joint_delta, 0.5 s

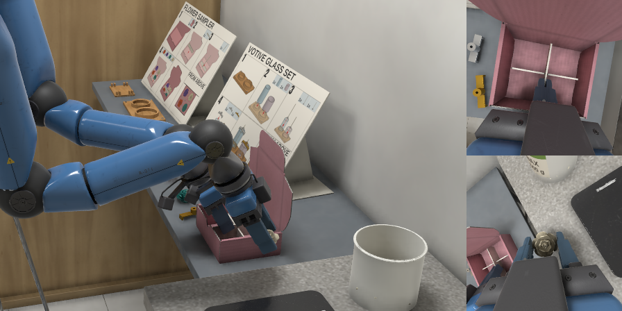R joints 0 3 107 0 -80 14, 559 -216 134, 50 1 -87, -21 -97 -12, 47. L joints -34 10 83 -18 -72 44, 527 -4 41, 45 6 -89, 13 -99 0, 2. Torso joints 800. Base. Camera 220 -1407 848, 20 89 -41, 98 -20 5

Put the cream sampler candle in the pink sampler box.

R500500500500500500498 L500501487499512504498 B500500500
